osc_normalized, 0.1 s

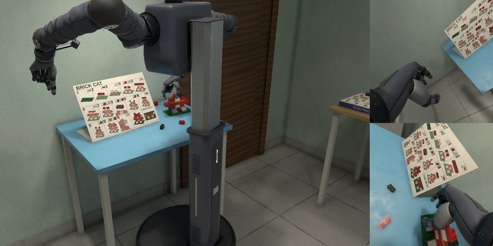R 298 -293 137, 0 0 -100, 84 55 0, 32, tips 15 15 124, 15 79 126, 6 44 74, -10 40 66, -21 39 59. L 291 449 373, 0 0 -100, -94 34 0, 31, tips 15 -15 124, 15 -78 125, 6 -43 74, -10 -40 66, -21 -40 59. Base. Camera -778 1125 722, 52 -76 -39, -82 -57 -1

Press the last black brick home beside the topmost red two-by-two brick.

[-0.016, 0.057, -0.015, 0.001, 0.001, 0.112, 0.33, 0.000, 0.000, 0.000, 0.000, 0.000, 0.000, 0.000, 0.000, 0.000, 0.000, 0.000, 0.000, 0.000, 0.000, 0.000, 0.000, 0.000, 0.000, 0.000, 0.000, 0.000, 0.36, 0.000, 0.000, 0.000, 0.000, 0.000, 0.000, 0.000, 0.000, 0.000, 0.000, 0.000, 0.000, 0.000, 0.000, 0.000, 0.000, 0.000, 0.000]
